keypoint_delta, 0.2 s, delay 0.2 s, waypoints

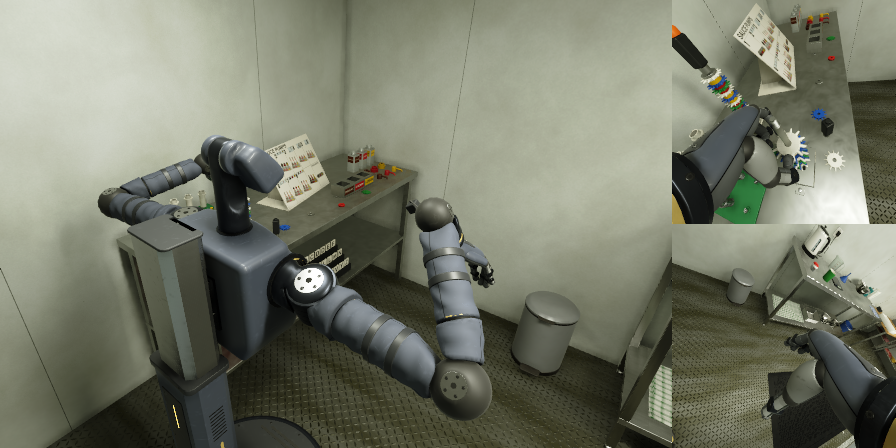R 289 529 742, 0 100 0, 93 0 37, 96, tips 15 -12 123, 21 106 124, 4 106 125, -13 107 122, -28 104 102. L -358 631 1410, 34 94 -6, -13 -2 -99, 21, tips 18 -22 107, 17 -72 108, 6 -44 63, -10 -43 56, -22 -42 51. Base. Camera 1613, 1 46 89, 100 -2 0

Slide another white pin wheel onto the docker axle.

R500500499t500500500 L500500500499500494501500507t499505500i499496500m500501503r500501502l500501502 B499500500
